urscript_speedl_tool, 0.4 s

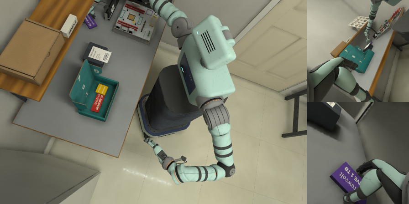R -215 1120 883, 0 100 0, -81 0 -58, 65, tips 13 1 104, 17 76 105, 4 80 105. L 180 1007 73, -34 89 29, 59 44 -68, 81, tips 13 11 103, 18 -89 104, 4 -89 106. Base. Camera 1961, 18 94 29, 98 -19 0

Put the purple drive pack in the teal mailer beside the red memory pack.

speedl(in_tool([-0.002, -0.001, 0.012, 0.00, 0.00, 0.00]), a=5) # right
rq_move(96) # right
set_thumb([0.000, 0.014, 0.000]) # right
set_index([0.000, -0.015, 0.000]) # right
set_middle([0.000, -0.015, 0.000]) # right
speedl(in_tool([0.000, 0.000, 0.000, 0.00, 0.00, 0.00]), a=5) # left
rq_move(0) # left
set_thumb([0.000, 0.000, 0.000]) # left
set_index([0.000, 0.000, 0.000]) # left
set_middle([0.000, 0.000, 0.000]) # left
set_base([0.000, 0.000, 0.000])
